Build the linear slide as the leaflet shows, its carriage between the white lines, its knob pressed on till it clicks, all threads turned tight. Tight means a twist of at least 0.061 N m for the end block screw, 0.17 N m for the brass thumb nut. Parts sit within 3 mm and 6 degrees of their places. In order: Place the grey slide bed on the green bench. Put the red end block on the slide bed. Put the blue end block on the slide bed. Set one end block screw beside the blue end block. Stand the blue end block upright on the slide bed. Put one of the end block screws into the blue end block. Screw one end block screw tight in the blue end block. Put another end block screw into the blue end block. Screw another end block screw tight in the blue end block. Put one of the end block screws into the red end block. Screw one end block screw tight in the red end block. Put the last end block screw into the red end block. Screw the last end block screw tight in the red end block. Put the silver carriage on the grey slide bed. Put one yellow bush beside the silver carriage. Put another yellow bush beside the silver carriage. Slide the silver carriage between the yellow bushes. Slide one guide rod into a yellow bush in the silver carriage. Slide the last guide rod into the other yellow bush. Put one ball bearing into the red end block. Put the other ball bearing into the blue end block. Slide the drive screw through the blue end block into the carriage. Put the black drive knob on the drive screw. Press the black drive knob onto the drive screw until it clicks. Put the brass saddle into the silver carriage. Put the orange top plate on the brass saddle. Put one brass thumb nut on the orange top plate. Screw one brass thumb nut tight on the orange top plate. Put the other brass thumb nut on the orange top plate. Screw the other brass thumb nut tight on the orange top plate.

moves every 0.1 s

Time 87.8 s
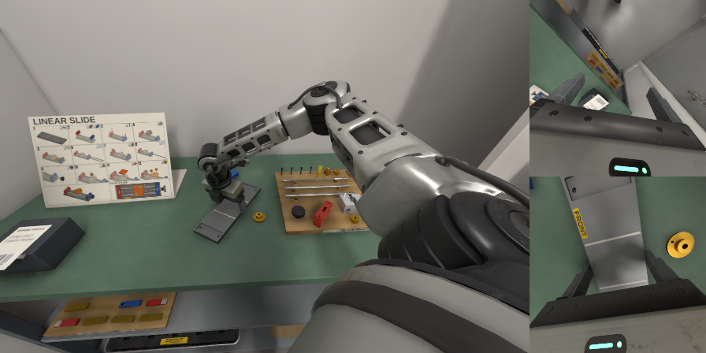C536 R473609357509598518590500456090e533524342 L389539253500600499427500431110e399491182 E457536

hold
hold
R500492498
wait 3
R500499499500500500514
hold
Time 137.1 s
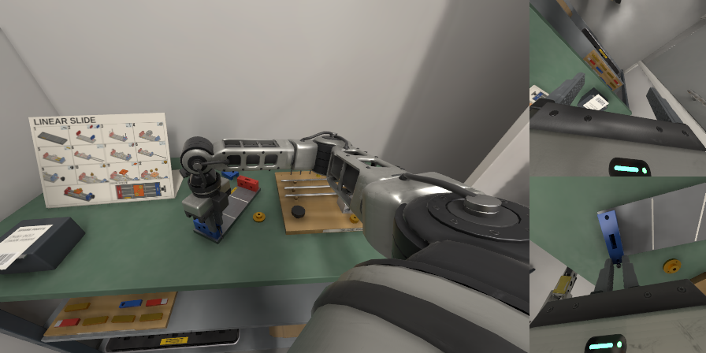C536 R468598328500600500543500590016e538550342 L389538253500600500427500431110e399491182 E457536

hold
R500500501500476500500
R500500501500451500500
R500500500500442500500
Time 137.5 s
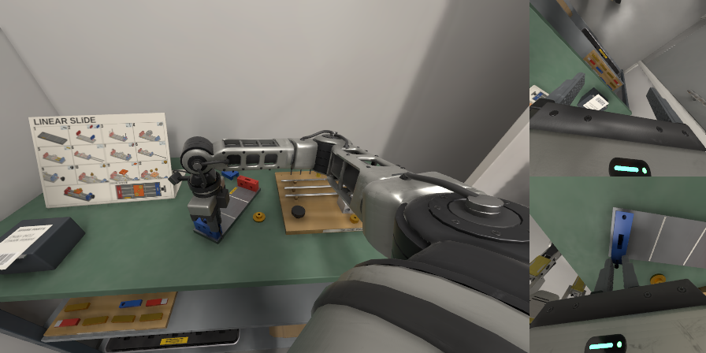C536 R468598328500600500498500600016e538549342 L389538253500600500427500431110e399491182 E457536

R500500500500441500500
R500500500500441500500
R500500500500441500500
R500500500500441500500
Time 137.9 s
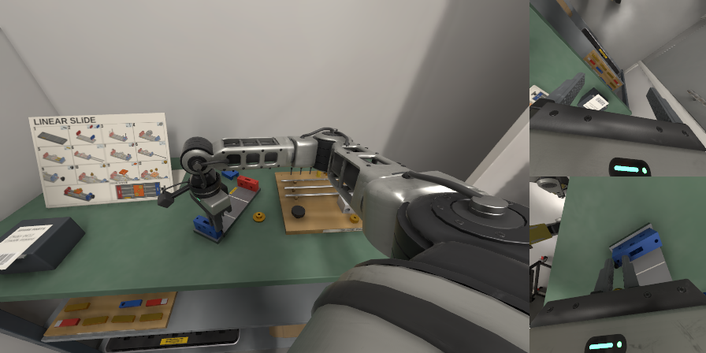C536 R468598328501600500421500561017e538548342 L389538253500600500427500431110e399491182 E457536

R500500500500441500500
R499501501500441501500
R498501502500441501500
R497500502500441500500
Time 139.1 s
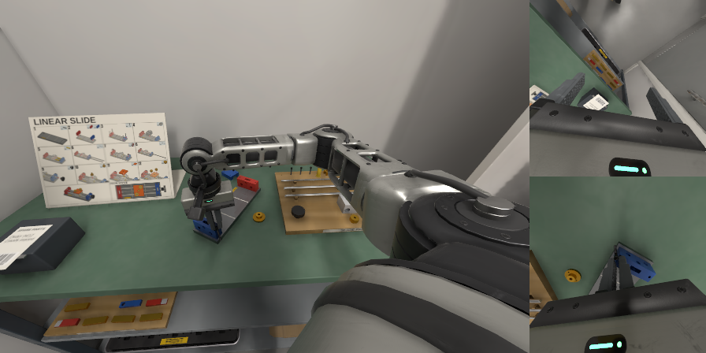C536 R468598328501600500402501482007e538546342 L389538253500600500427500431110e399491182 E457536

R499500500500557501500
R499500500500558501500
R497500500501558501500
R497500501501558501500
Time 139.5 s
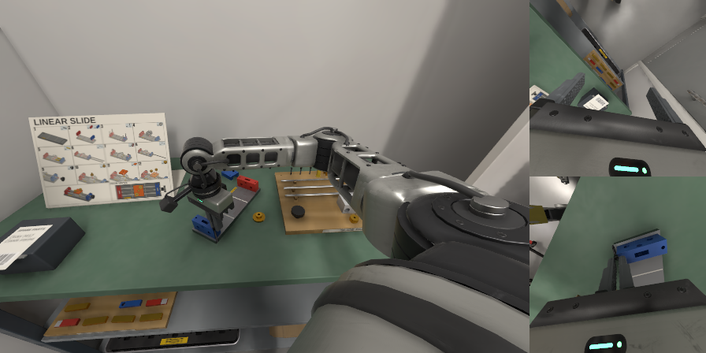C536 R468598328501600500422501563007e538548342 L389538253500600500427500431110e399491182 E457536

R498500501501557501500
R499500502501557501500
R499500502501558501500
R498500502501558501500
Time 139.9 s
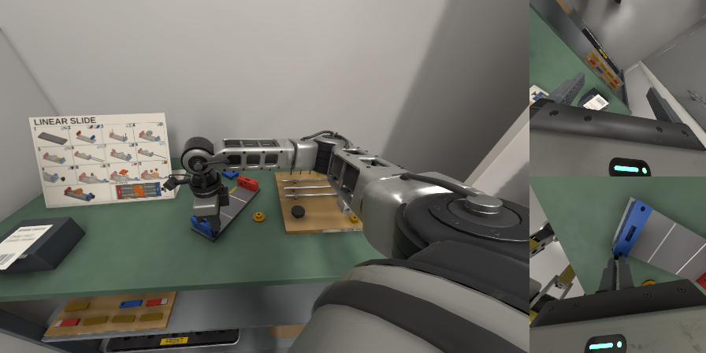C536 R468598328501600499498501600007e538550342 L389538253500600500427500431110e399491182 E457536

R498501502501558500500e500501500
R498501502501558500500
R499500503501558500500
R499500502501558500500
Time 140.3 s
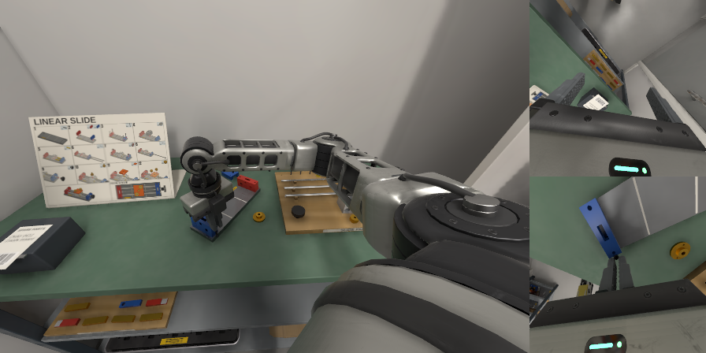C536 R468598328501600499575500566007e538551341 L389538253500600500427500431110e399491182 E457536

R499501502501558500500
R498501502501558501500
R499500501501557500500
R500500501501557500500
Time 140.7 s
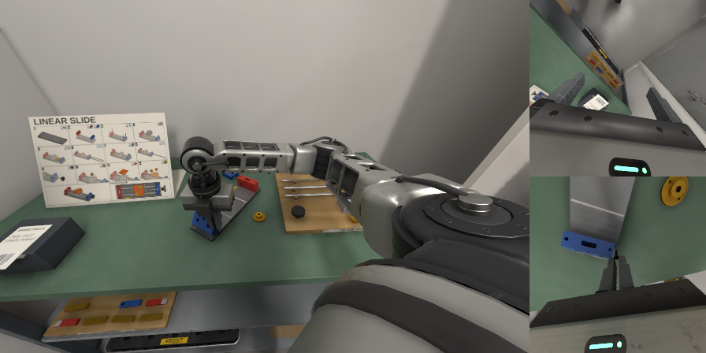C536 R468598328500600500599500486007e538553341 L389538253500600500427500431110e399491182 E457536

R500501500500558500500
R500500500500558500500
R500500500500553500500
R500500500500533500500
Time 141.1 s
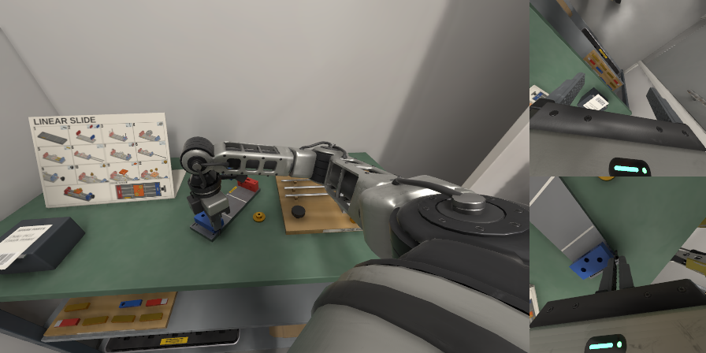C536 R468598328500600500559500419007e538556340 L389538253500600500427500431110e399491182 E457536

R500500500500512500500
hold
hold
R500500500500500500510
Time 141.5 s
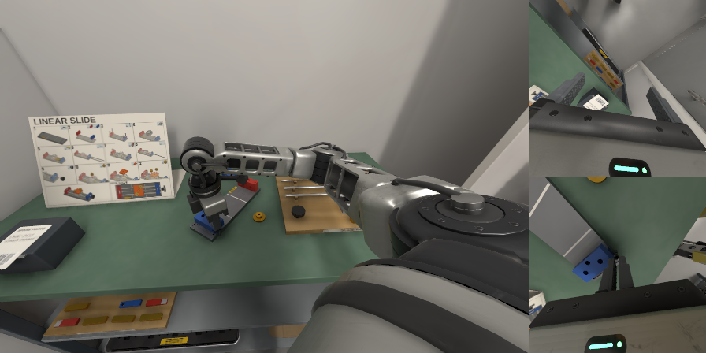C536 R468598328500600501555500416009e538556340 L389538253500600500427500431110e399491182 E457536

R500500500500500500508
R500500500500496500500
R500500500500475500500
R500500500500454500500
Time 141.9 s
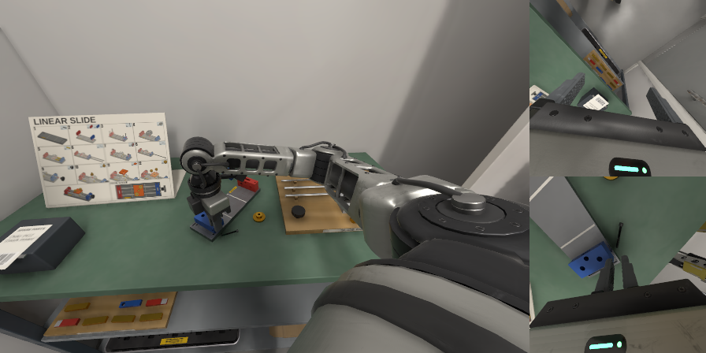C536 R468598328500600500574500433015e538556340 L389538253500600500427500431110e399491182 E457536

R500500500500445500500
R500500500500443500500
R500500500500442500500
R500500499500442500500
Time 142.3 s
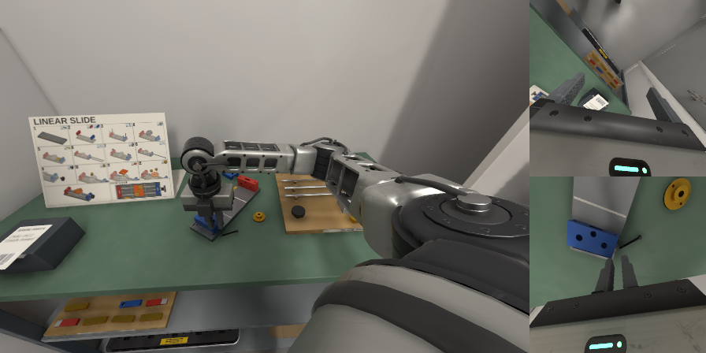C536 R468598328500600500599500513015e538554341 L389538253500600500427500431110e399491182 E457536

R500500500500443500500
R500500500500443500500e501492502
R501500500500443500500
R500500500500442500500
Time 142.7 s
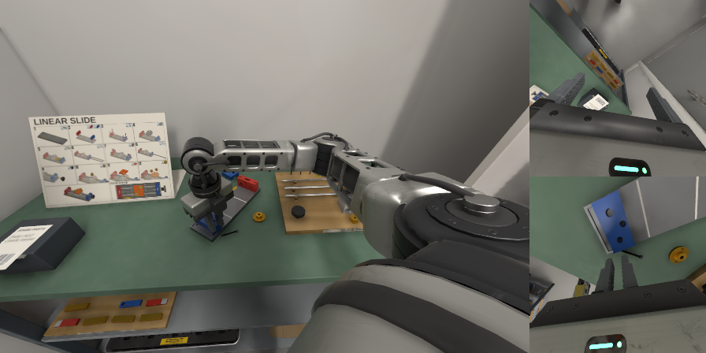C536 R468598328500600500555500584015e539551341 L389538253500600500427500431110e399491182 E457536

R500500500500442500500
R500500500500443500500
R500500500500443500500
R500500500500443500500
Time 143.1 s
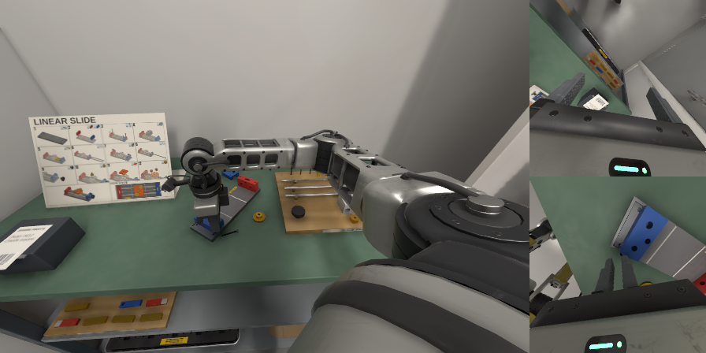C536 R468598328500600500471500596015e539549342 L389538253500600500427500431110e399491182 E457536

R500500500500443500500
R500500500499442500500
R500500500499442500500
R500500500500443500500
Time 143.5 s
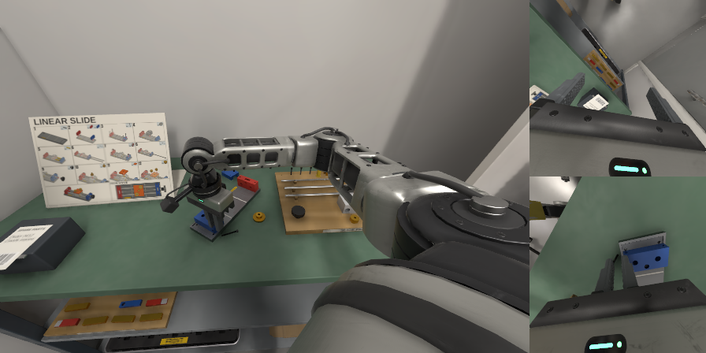C536 R468598328500600500408500540015e539548342 L389538253500600500427500431110e399491182 E457536

R500500500500443500500
R500500500500442500500
R500500500500442501500
R500500500500447501485
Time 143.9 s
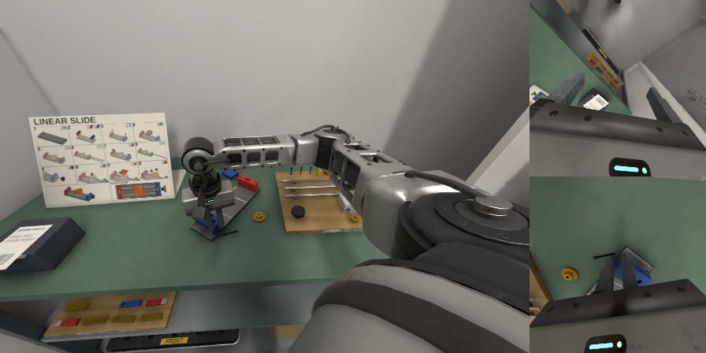C536 R468598328500600500410500456015e539546342 L389538253500600500427500431110e399491182 E457536

R500500500500467500500
R500500500500488500500
hold
R500500500500504500500
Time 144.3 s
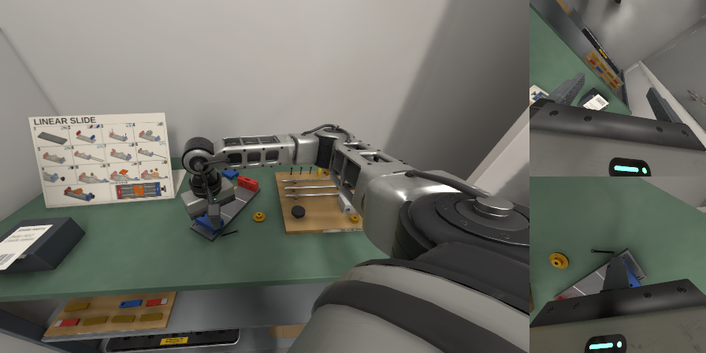C536 R468598328500600500420500440000e539546342 L389538253500600500427500431110e399491182 E457536

R500500500500525499500e498499500
R500500500500546499500
R500500500500555500500
R500500500500557500500
